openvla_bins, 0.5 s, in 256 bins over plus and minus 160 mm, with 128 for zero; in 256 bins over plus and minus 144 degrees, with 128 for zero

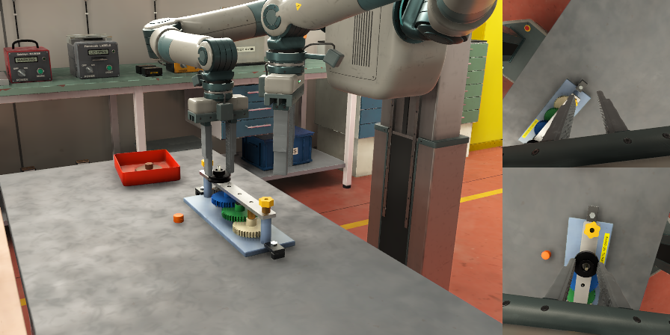R -74 2 1245, 0 95 30, 89 -14 44, 43. L 59 -7 978, -1 95 30, -24 29 -93, 43. Base. Camera 1286, 0 -95 -30

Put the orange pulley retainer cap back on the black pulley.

93 113 96 128 128 128 73 128 128 128 128 128 128 85 128 128 128
